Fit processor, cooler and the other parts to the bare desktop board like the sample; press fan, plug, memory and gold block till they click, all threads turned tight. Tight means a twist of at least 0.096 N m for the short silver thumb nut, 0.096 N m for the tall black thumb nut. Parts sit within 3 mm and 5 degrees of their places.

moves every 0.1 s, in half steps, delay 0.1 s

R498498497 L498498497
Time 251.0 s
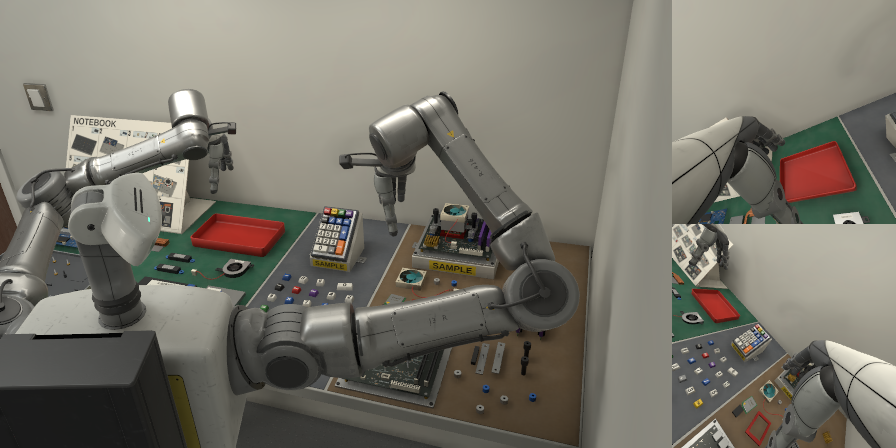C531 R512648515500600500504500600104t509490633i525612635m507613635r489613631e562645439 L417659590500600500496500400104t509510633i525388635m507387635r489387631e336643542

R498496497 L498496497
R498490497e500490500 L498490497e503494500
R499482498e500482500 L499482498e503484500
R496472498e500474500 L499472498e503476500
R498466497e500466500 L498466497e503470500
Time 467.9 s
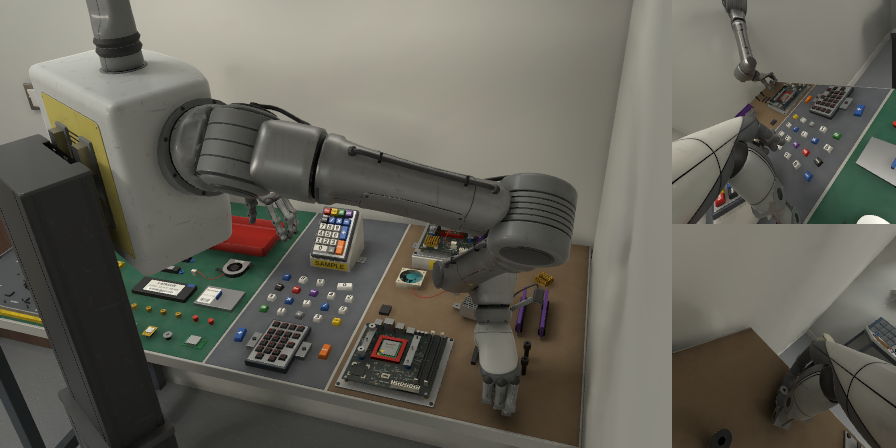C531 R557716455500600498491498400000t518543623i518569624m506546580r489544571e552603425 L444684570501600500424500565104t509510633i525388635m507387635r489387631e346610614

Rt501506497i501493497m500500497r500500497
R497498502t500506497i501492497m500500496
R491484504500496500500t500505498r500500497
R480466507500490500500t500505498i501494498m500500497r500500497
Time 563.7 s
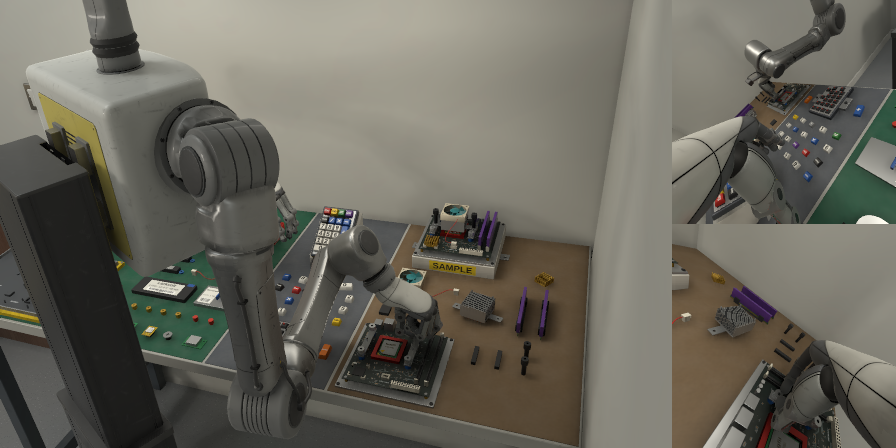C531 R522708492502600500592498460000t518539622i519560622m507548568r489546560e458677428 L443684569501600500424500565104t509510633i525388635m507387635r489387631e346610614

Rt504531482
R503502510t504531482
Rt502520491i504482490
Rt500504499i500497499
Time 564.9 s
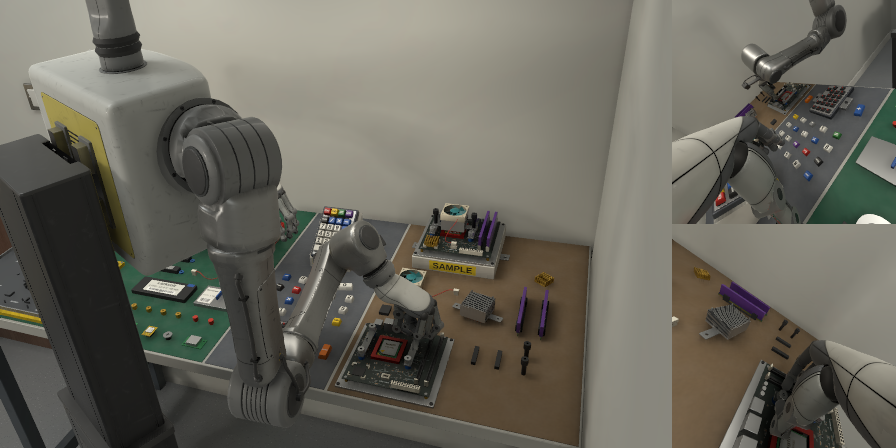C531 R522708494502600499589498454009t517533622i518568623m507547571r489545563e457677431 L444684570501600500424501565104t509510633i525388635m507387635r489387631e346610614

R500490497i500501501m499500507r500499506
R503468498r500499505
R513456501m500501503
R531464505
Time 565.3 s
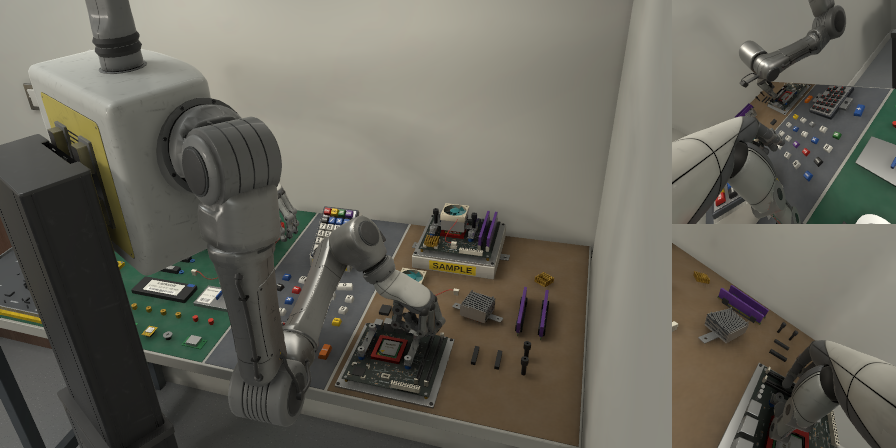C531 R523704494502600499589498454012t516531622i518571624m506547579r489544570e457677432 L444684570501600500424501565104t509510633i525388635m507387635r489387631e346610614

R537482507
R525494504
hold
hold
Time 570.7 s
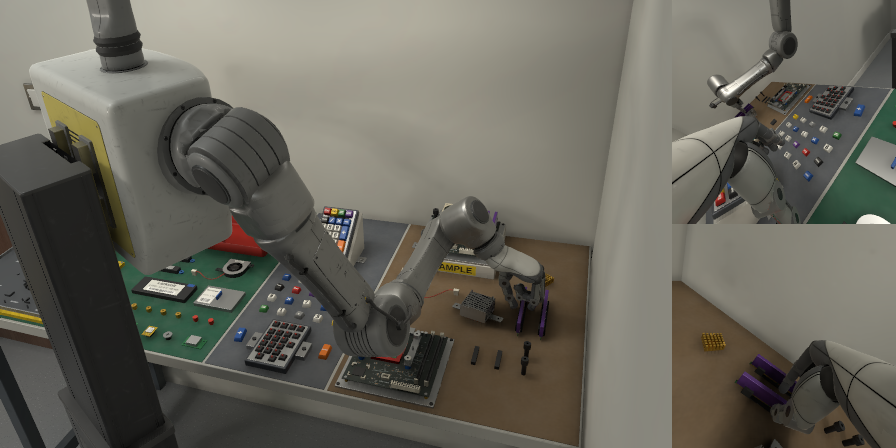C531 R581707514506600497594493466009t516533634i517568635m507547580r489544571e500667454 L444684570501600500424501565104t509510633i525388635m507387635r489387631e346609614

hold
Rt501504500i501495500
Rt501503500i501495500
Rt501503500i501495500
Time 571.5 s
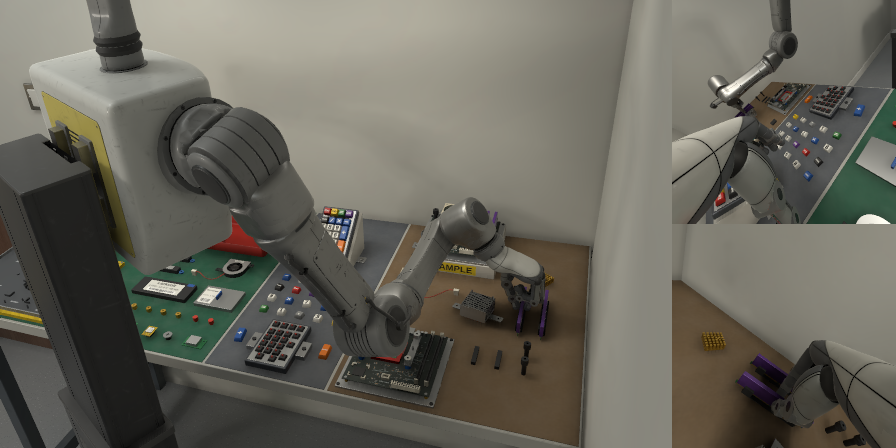C531 R581708514507600497594493466000t517538634i518557636m507547580r489544571e499667454 L444684570501600500424501565104t509510633i525388635m507387635r489387631e346609614

Rt503528488i505474486
R498488497t503527488i505475487m500500497r500500497
R498478497t503526489m500500497r500500497
R493472493t503526489m500500497r500500497
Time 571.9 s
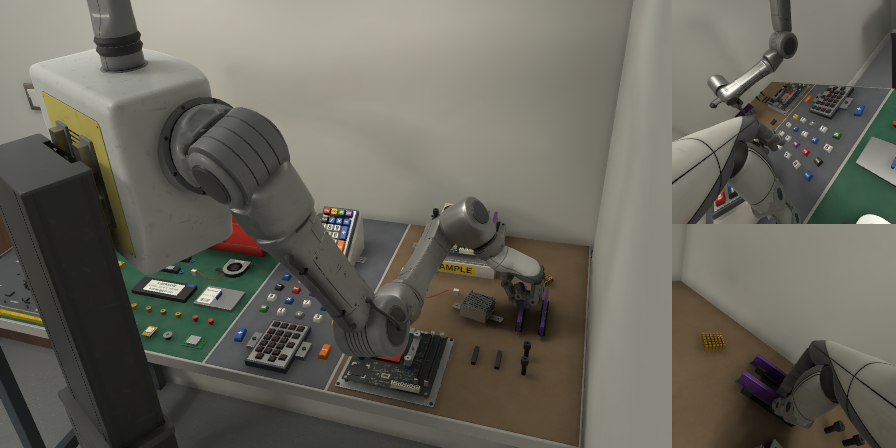C531 R580707514507600497594493466000t517541633i518557635m507547576r489544567e499667454 L444684570501600500424501565104t509510633i525388635m507387635r489387631e346610614

R483470487t503526489m500500497r500500497
R463464473t503526489m500500497r500501497e486512473
R442458458t503526489m500500497r500501497e473518460
R420456444t503526489m500500497e455524449
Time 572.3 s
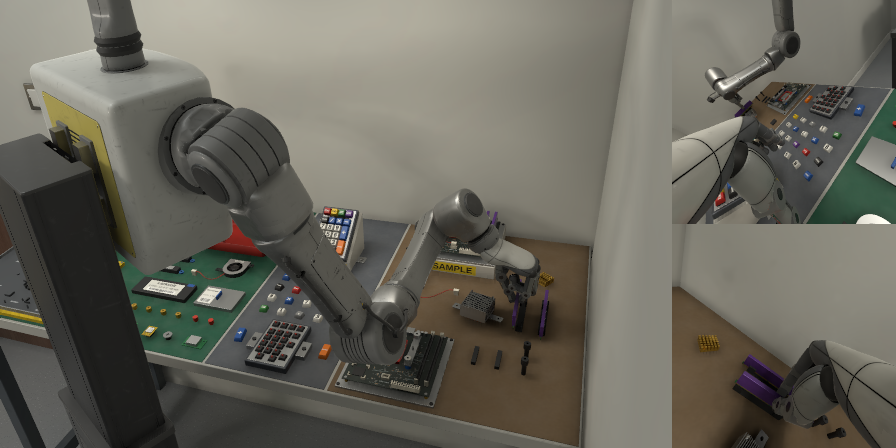C531 R574699510507600498594493466000t517540633i518557635m507547571r489545563e496669449 L444684570500600500424501565104t509510633i525388635m507387635r489387631e346610614

R405458433t503526489m500500497r500501498e442526444
R395474428t503526489m500501498e429526436
R394490426t503526489m500501498r500501499e422522433
R401502431t503526489e423516435
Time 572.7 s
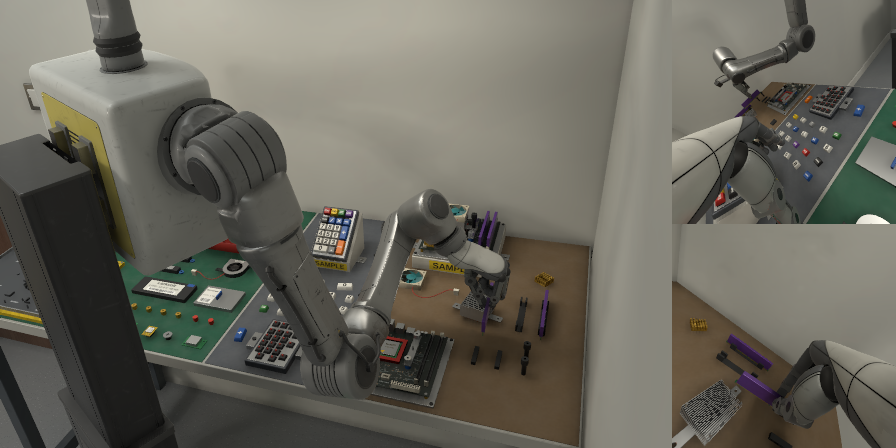C531 R556693498507600498594492466000t517540633i518557635m507548568r489546561e486673439 L443684570501600500424501565104t509510633i525388635m507387635r489387631e346610614

R410508437t503526489e426512440
R416514442t503526489e430506442
R424518446t503526489e433502445
R438516456t502526489e443498452
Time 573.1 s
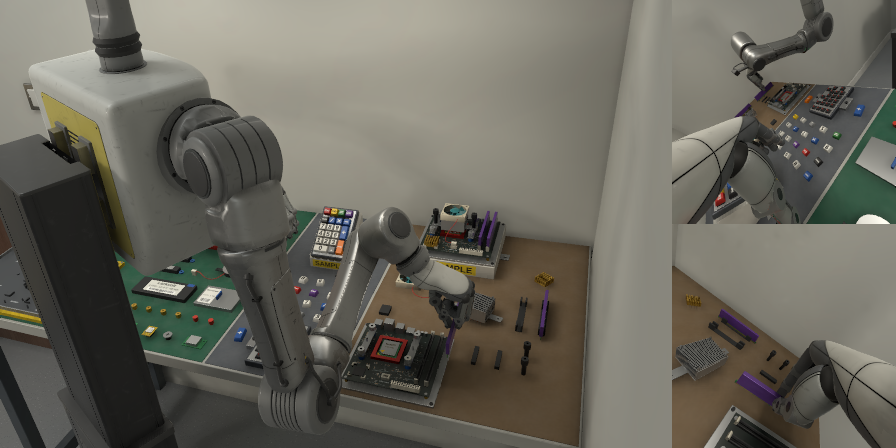C531 R536695484507600498594493466000t517540633i518557635m507549568r489546560e467676422 L444684570501600500424501565104t509510633i525388635m507387635r489387631e346610614

R451516466t502526489e456496463
R473514480500502500500t502526489
R489512491t502526489
R498508497t502526489
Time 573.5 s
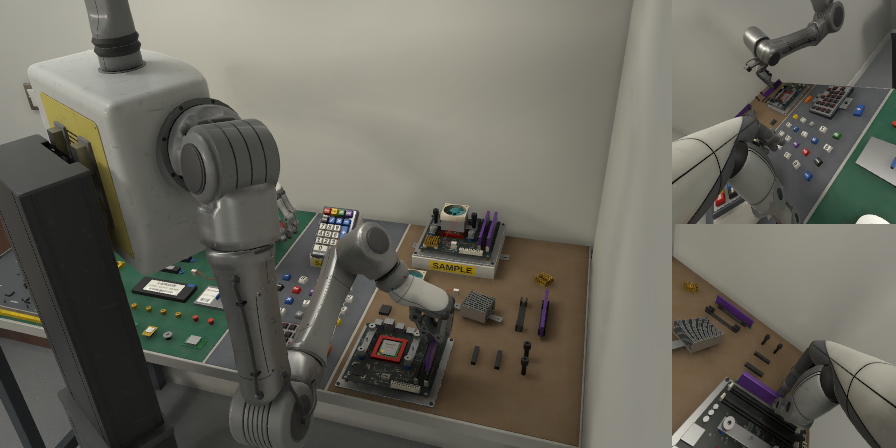C531 R530698480507600498593492465000t517540633i518557635m507549568r489546560e461675417 L443684570501600500424501565104t509510633i525388635m507387635r489387631e346610614

R500506497t502526489
R500502497t502526489
Rt502526489
Rt502526489
Rt502526489
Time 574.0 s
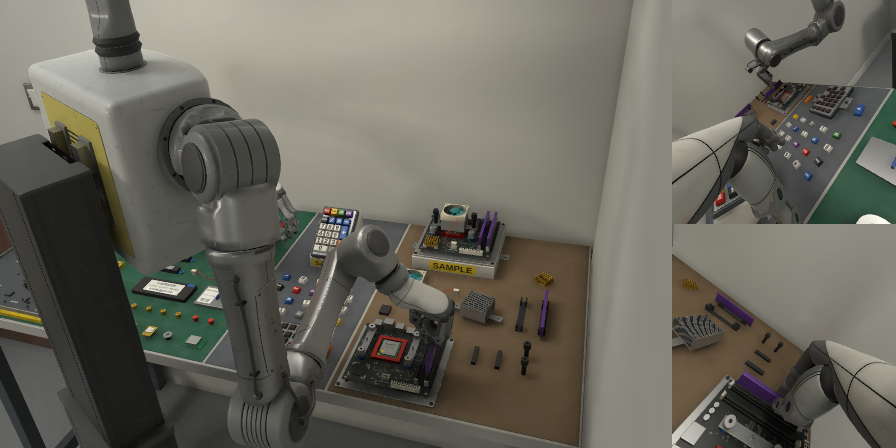C531 R530699480507600498593492465000t517540633i518557635m507549568r489546560e460675417 L444684570501600500424501565104t509510633i525388635m507387635r489387631e346610614

Rt502526489
Rt502526489
Rt502526489
Rt502526489
Rt502526489
R500502497501500502500t502526489
R499504496501500504500t502526489
R499508496501500504500t502526489
R500508497t502526489
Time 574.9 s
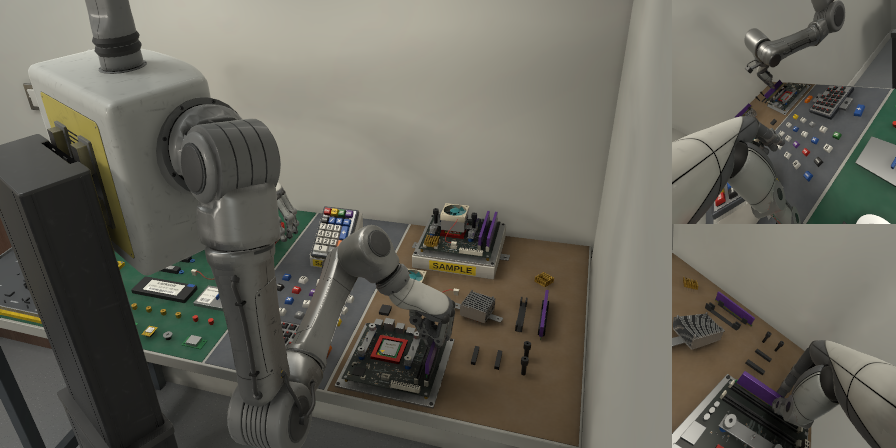C531 R530700480506600498593494465000t517540633i518557635m507549568r489546560e460675417 L444684570501600500424501565104t509510633i525388635m507387635r489387631e346610614

R500508497t502526489
Rt502526489
Rt502526489
R499500498t502526489
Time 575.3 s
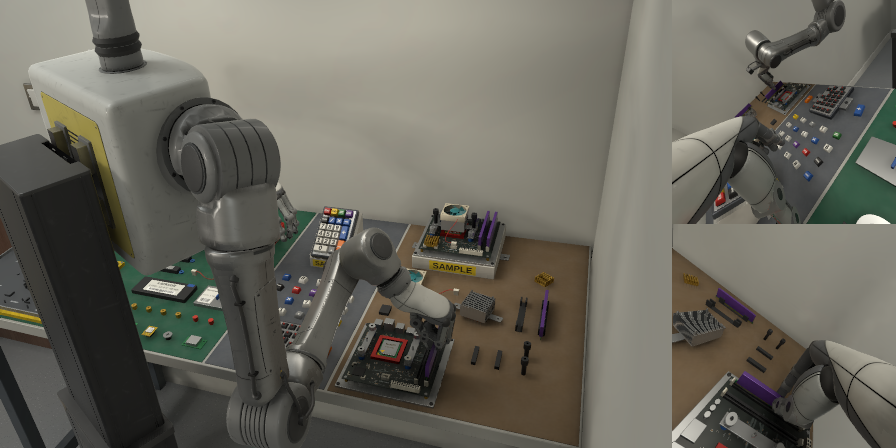C531 R530701480505600498593495465000t517540633i518557635m507549568r489546560e460675417 L444684570501600500424501565104t509510633i525388635m507387635r489387631e346610614

Rt502526489
Rt502526489
Rt502526489
Rt502526489
Rt502526489
R500502497t502526489
R500506497t502526489
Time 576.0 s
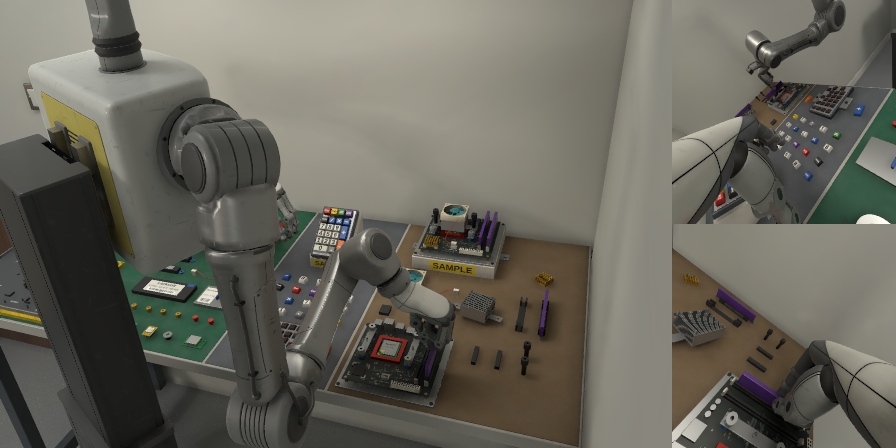C531 R530701480505600498593495465000t517540633i518557635m507549568r489546560e460675417 L444684570501600500424501565104t509510633i525388635m507387635r489387631e346610614

R499508498t502526489
R499510498t502526489
R499510498t502526489
Rt502526489
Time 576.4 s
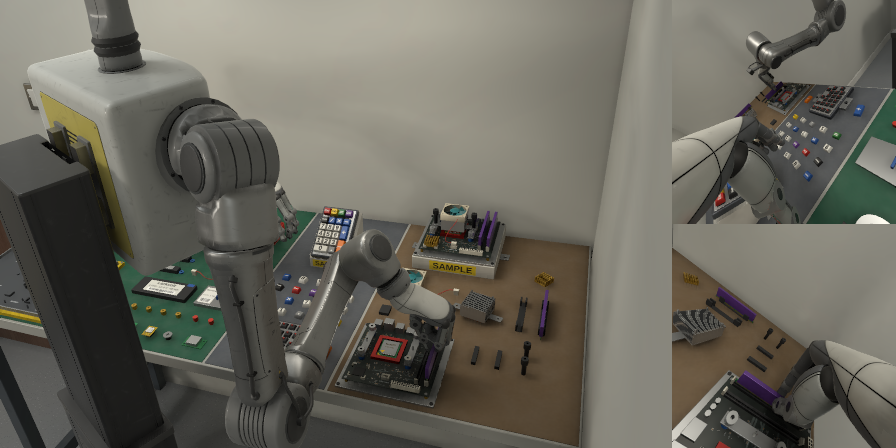C531 R530702480505600498593495465000t517541633i518557635m507549568r489546560e459675417 L443684570501600500424501565104t509510633i525388635m507387635r489387631e346610614

R502502499t502526489
R502498499t501520492i503481491
Rt500507498i501493498
R500498500t500499500i499500500
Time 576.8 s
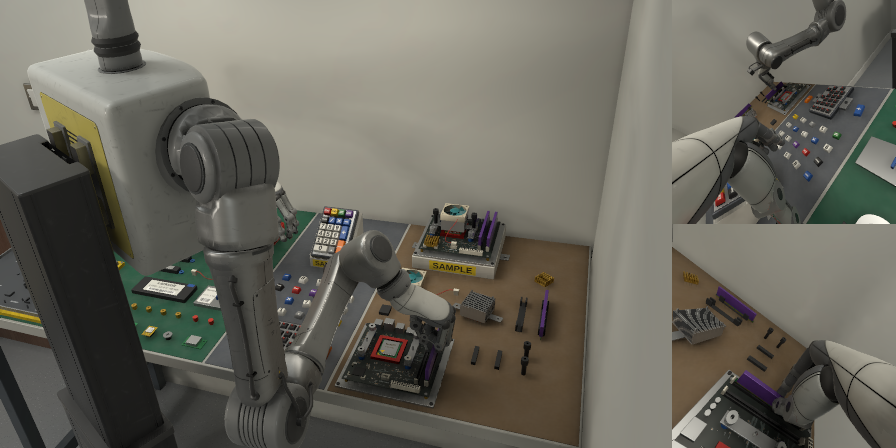C531 R530703480505600498593495465000t517540633i519557635m507549568r489546560e459675417 L444684570501600500424501565104t509510633i525388635m507387635r489387631e346610614

Ri498500500
Rt500499500i499500499
Ri499500499
Rt500498499i499502499
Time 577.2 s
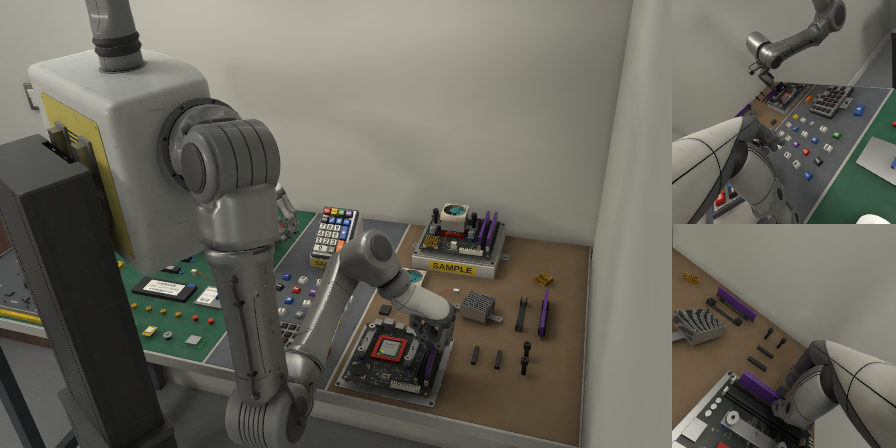C531 R530702480505600498593495465000t517538634i518559636m507548567r489546560e459675417 L444684570501600500424501565104t509510633i525388635m507387635r489387631e346610614

Rt499497499i499503499
Ri500503500
Rt500499501i500504501m500499503r500499503
R499496498m500499505r500499506
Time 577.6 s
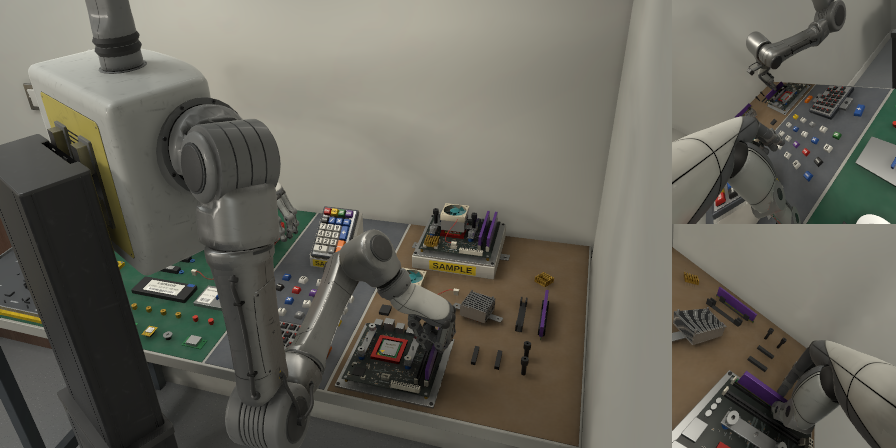C531 R530702480505600498593495465004t516535633i517562635m507548568r489546561e459675417 L444684570501600500424501565104t509510633i525388635m507387635r489387631e346610614

R499480498i499503500m500497506r500499506
R500466497500494500500i499502500m500500507r500499506
R500472497503468500500t500499500r500499505e524488455
R500488497503438500500m500501504e537472404
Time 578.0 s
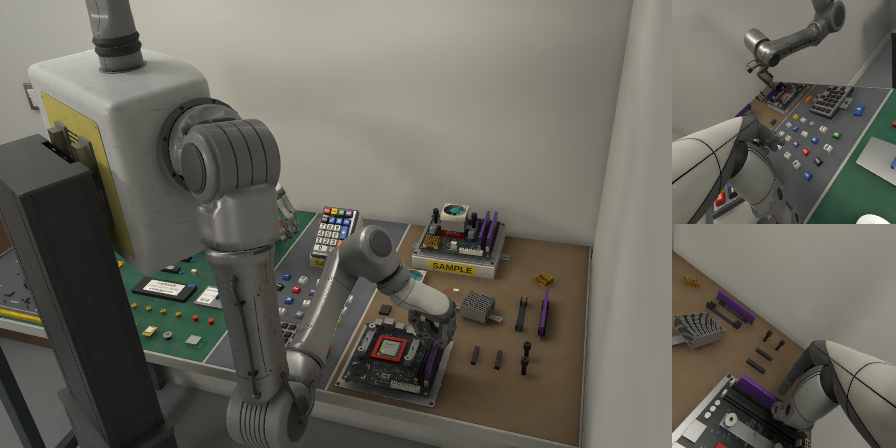C531 R530699480505600498594495466004t516536634i517565635m507546575r489544568e460675417 L444684570501600500424501565104t509510633i525388635m507387635r489387631e346610614

R501498494503412500500e552450368
R504500495504398502500m500500502
R502498496505392504500m500500502e593404353
R502498499505392504500
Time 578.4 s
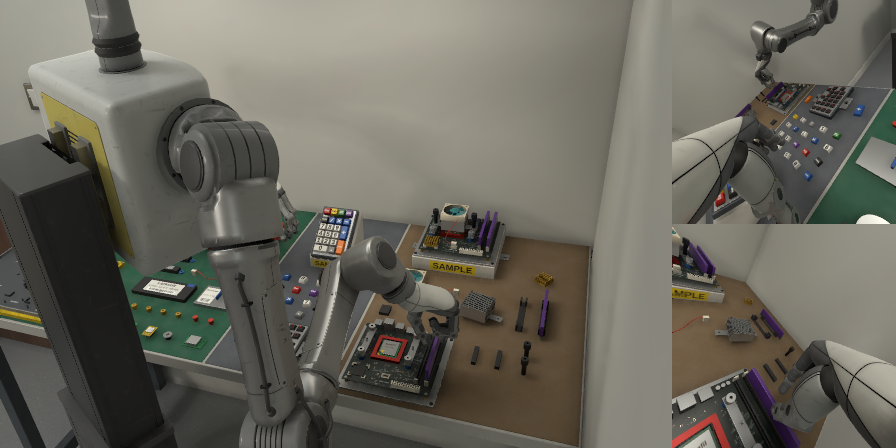C531 R530698480504600501598496520006t516535634i517566635m507547579r489544571e470666394 L443684570501600500424501565104t509510633i525388635m507387635r489387631e346610614

R502498499504394505500
R502498499504400505500
R502496499504418505500
R502498499504442505500
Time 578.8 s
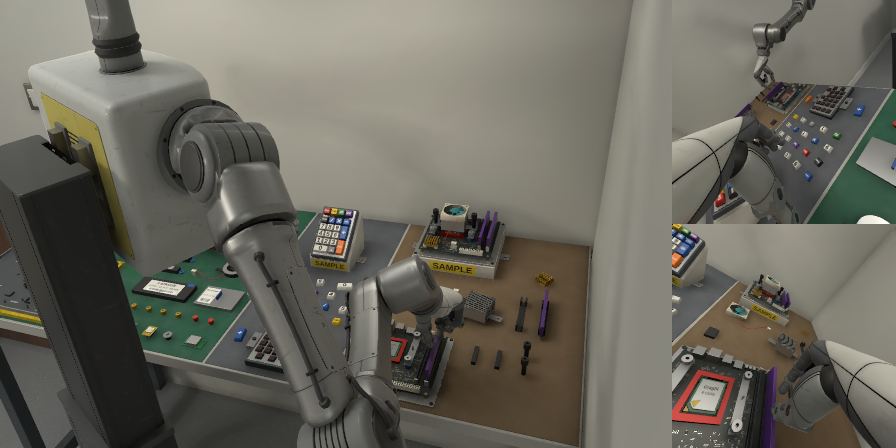C531 R530698480499600503553498585006t516535634i517566635m507547580r489544571e500636371 L444684570500600500424500565104t509510633i525388635m507387635r489387631e346610614

R500496497502468503500
hold
hold
hold
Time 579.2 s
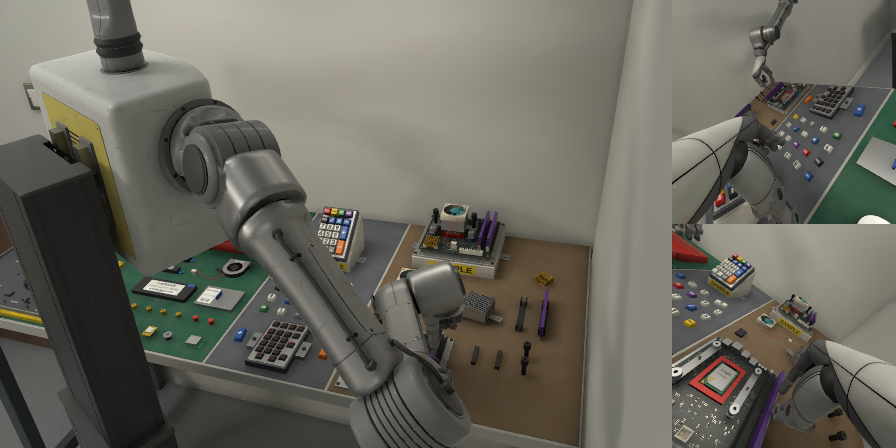C531 R531697480497600504535498594006t516535634i517566635m507547580r489544571e507629370 L444684570500600500424500565104t509510633i525388635m507387635r489387631e346610614

hold
hold
R497506500
R496512498
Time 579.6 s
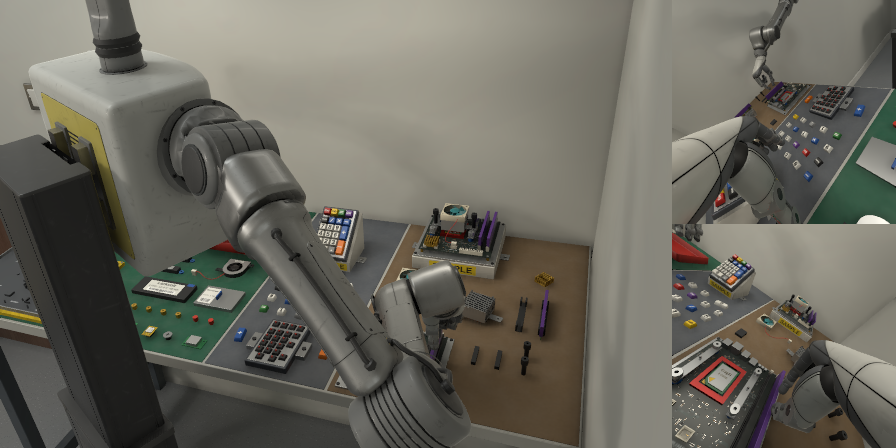C531 R531697480496600504535498594006t516535634i517566635m507547580r489544571e507629370 L444684570500600500424500565104t509510633i525388635m507387635r489387631e346610614

R496510498
R497504500
R499508498
R499514498
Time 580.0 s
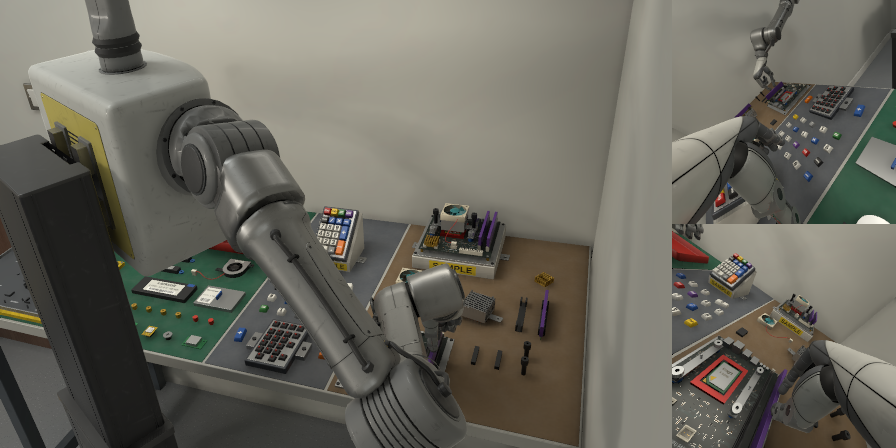C531 R530699481496600504535497593005t516535634i517565635m507547580r489544571e506630371 L444684570501600500424500565104t509510633i525388635m507387635r489387631e346610614

R499520496
R499524496
R501530494498500501500t500505499i500496499m500500499
R502534493t501511497i502491497m500500497r500500497
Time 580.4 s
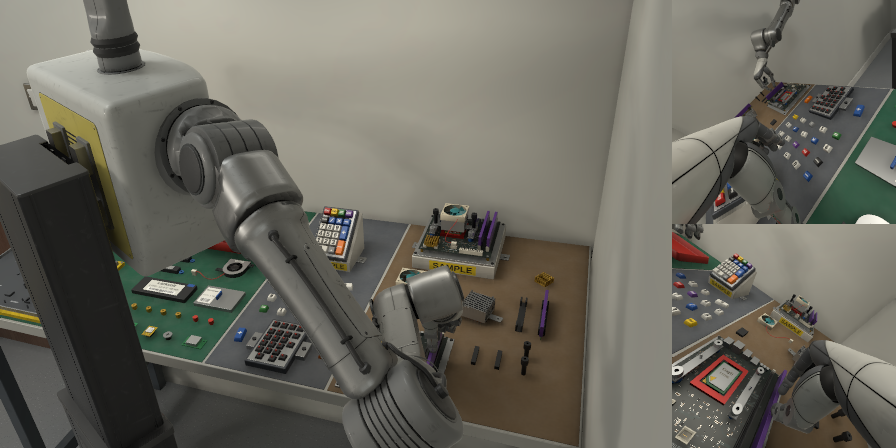C531 R530700481497600505535496593005t516534634i517565635m507547580r489544571e506631371 L443684569501600500424501565104t509510633i525388635m507387635r489387631e346610614

Rt501514496i502486495m500500496
Rt500510498r500500497
R500514500t500507499m500500497r500500497
R499506498t499505499m500500497r500500497
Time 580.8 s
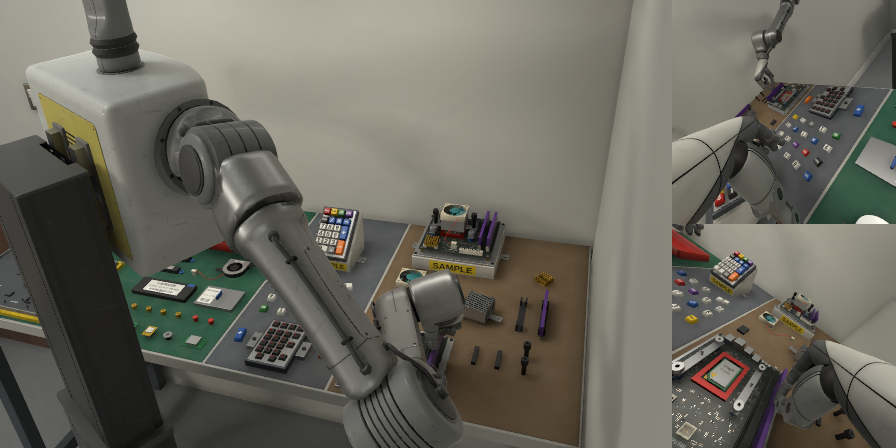C531 R530701480496600505535497594000t518545631i518556632m507547576r489544567e506631371 L443684569501600500424501565104t509510633i525388635m507387635r489387631e346610614

R498500497t499503499i501496499m500500497r500500497
R498494497t499500500i500498500m500500497r500501497
R498492497t499498501i500501501m500500497r500501497
R498492497t499497501i500503501m500500497
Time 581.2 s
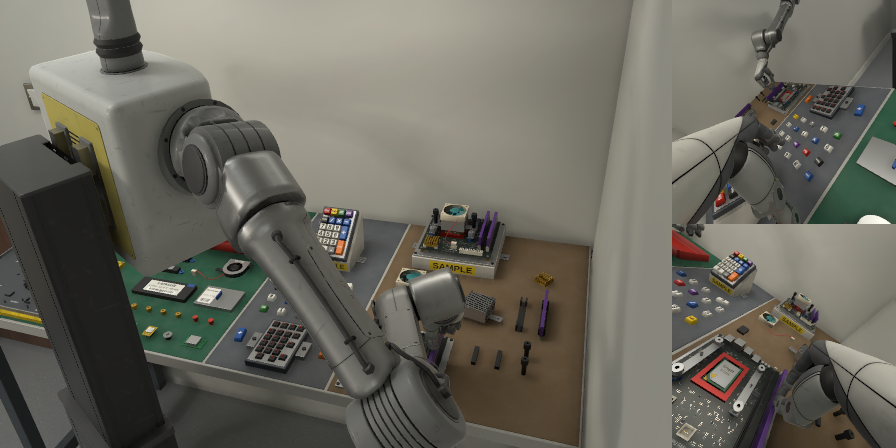C531 R530701481496600504535498594000t518544632i518557633m507547572r489545563e506631371 L444684570500600500424500565104t509510633i525388635m507387635r489387631e346610614

R498492497t498492502i498509502m499501505r500500507
R497490500m499499508
Ri499505501m500501505r500499506
R500496500m500500502r500499503
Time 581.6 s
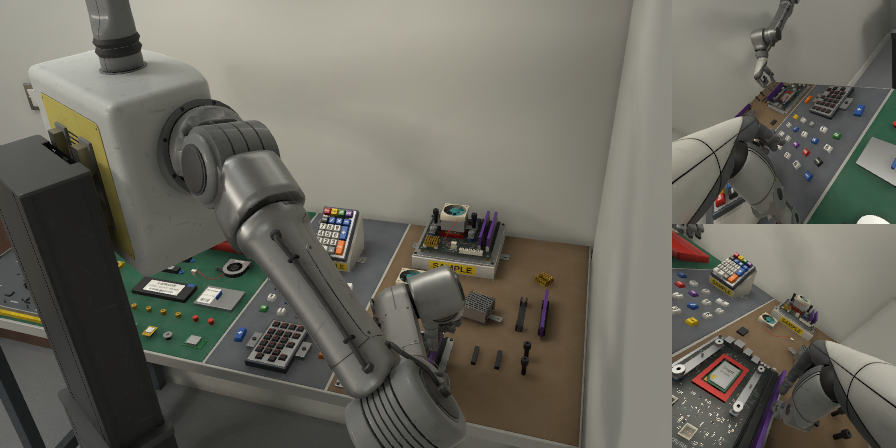C531 R530699480496600504535497594004t516536634i517566635m507547577r489545569e506630370 L444684570500600500424500565104t509510633i525388635m507387635r489387631e346610614

Rm500500502
Rm500500502
R497498500m500500502
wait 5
R497498500
hold
hold
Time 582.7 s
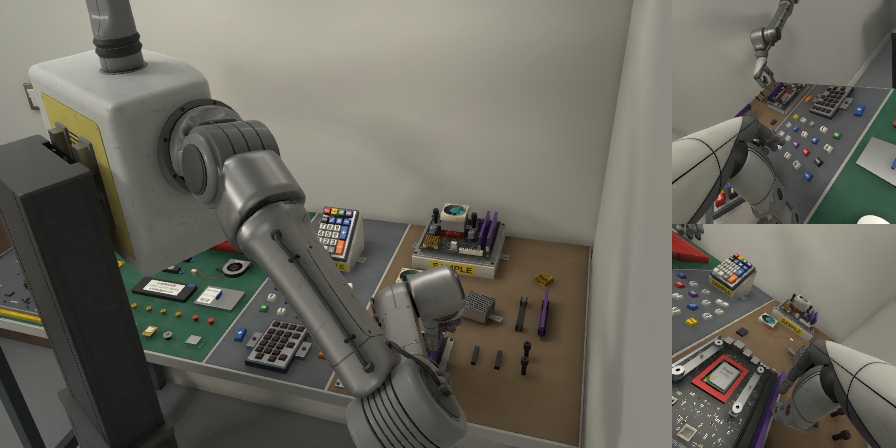C531 R530699480496600504535497594005t516535634i517566635m507547580r489544571e506630370 L444684569500600500424500565104t509510633i525388635m507387635r489387631e346610614

hold
R516490508500512500500t499497500i499502500
R539482519502528499500
R569476534500552497500
R590476546499570496500i500501500e486592577
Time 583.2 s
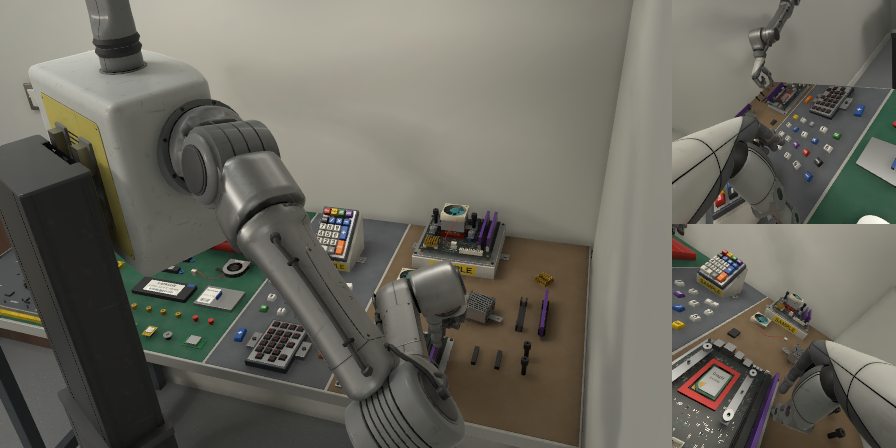C531 R534697482496600505543497590008t516533634i517567635m507547580r489544571e505633372 L444684569500600500424500565104t509510633i525388635m507387635r489387631e346610614

R608478553499582496500
R614484558499588496500
R618492560498590494500
R615498560497588492500
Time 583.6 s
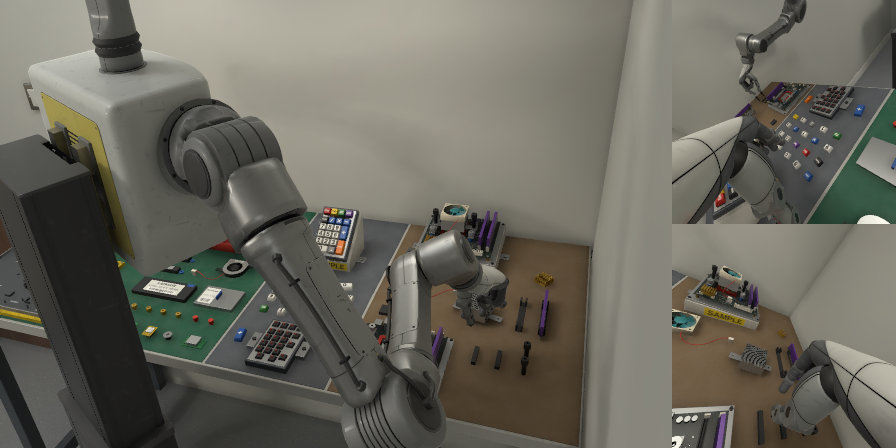C531 R558693494501600506587496549009t516532634i517568635m507547580r489544571e504656400 L444684570500600500424500565104t509510633i525388635m507387635r489387631e346610614

R600508553496580495500e525542660
R587516545496570495500
R581526540496562495500
R574532537496558495500
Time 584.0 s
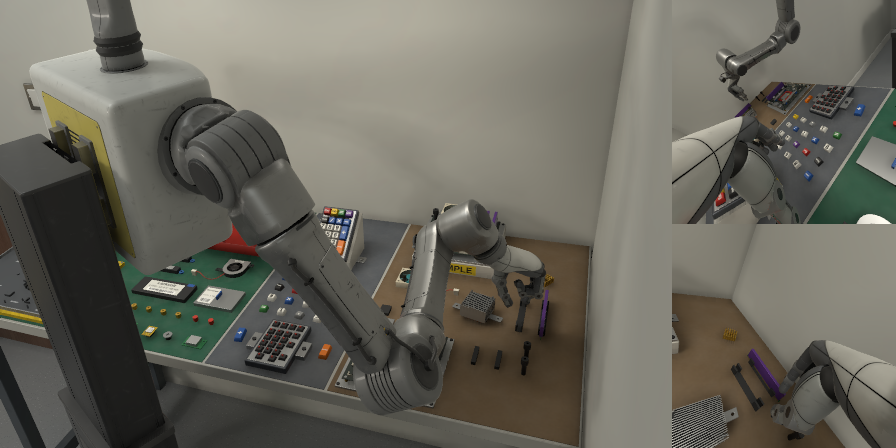C531 R576695503505600502600495503009t516532634i517568635m507547580r489544571e508662423 L444684570500600500424500565104t509510633i525388635m507387635r489387631e346609614

R564528533498550497500
R550522525498538497500
R529516513498522497500
R510512503
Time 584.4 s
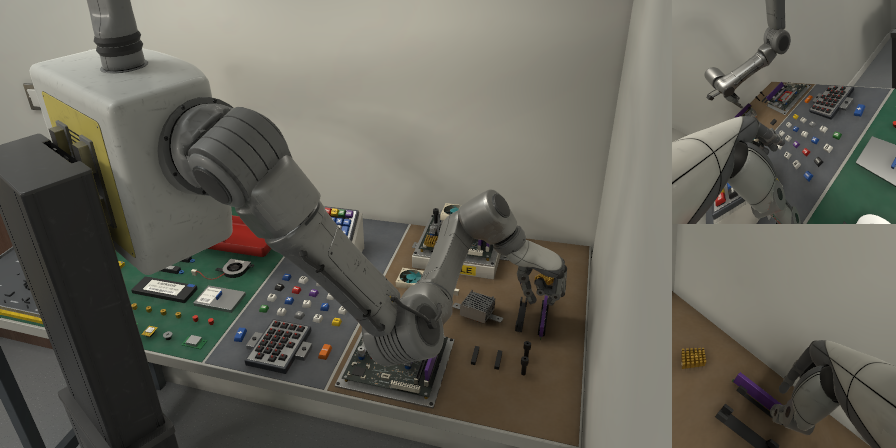C531 R590702511506600498594494467009t516532634i517568635m507547580r489544571e512660448 L444684570500600500424500565104t509510633i525388635m507387635r489387631e346610614

hold
R498502497
hold
hold
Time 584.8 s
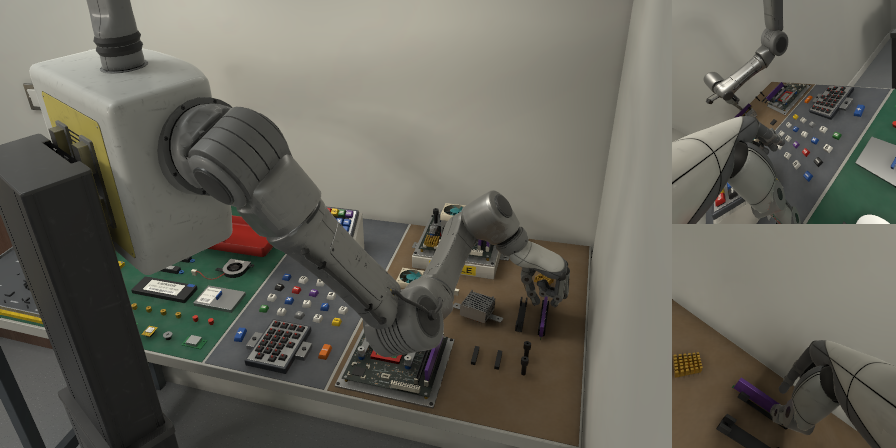C531 R591703511507600498594493465009t516532634i517568635m507547580r489544571e512661448 L443684570501600500424500565104t509510633i525388635m507387635r489387631e346609614

R500500497
hold
hold
hold
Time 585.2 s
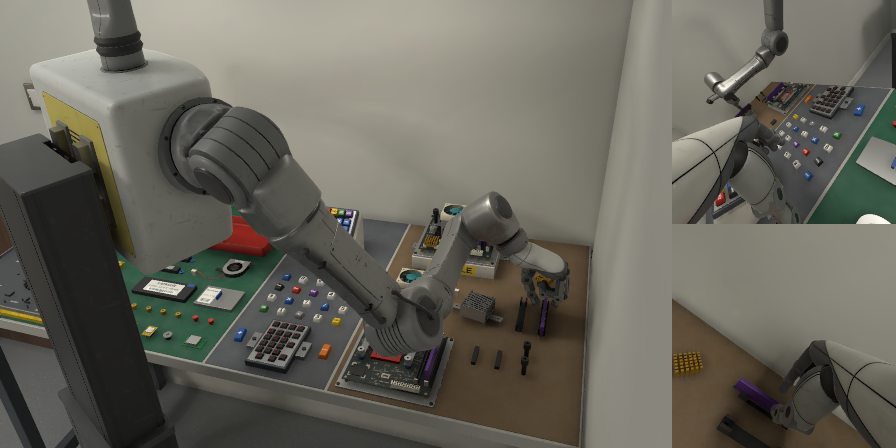C531 R591703511507600498594493465009t516532634i517568635m507547580r489544571e512661448 L444684570501600500424500565104t509510633i525388635m507387635r489387631e346609614

R499498498
hold
hold
R500498497
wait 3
R498506497
R498514497
